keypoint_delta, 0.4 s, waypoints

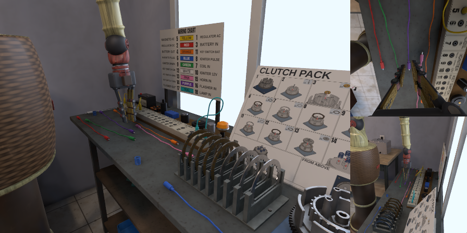R -197 266 817, 7 99 -8, 76 0 65, 20. Camera 330, -1 31 95, 100 3 0

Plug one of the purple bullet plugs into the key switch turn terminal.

R501545499500500501500500501
